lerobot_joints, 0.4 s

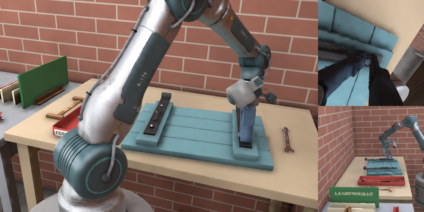R joints 35 28 97 -14 70 -127, 405 -334 57, -32 -5 -94, -93 -14 33, 12. Torso joints 29. Base. Camera -460 -280 518, 88 23 -41, 27 -96 4
{"j1.pos": 35.3, "j2.pos": 27.9, "j3.pos": 97.0, "j4.pos": -14.0, "j5.pos": 69.5, "j6.pos": -127.2, "grip.pos": 14, "t1.pos": 29.0, "forward.pos": 0.0, "left.pos": 0.0, "turn_left.pos": 0.0}

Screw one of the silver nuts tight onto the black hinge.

{"j1.pos": 41.1, "j2.pos": 31.1, "j3.pos": 92.1, "j4.pos": -0.3, "j5.pos": 75.9, "j6.pos": -90.7, "grip.pos": 12, "t1.pos": 28.9, "forward.pos": 0.0, "left.pos": -0.1, "turn_left.pos": 0.0}
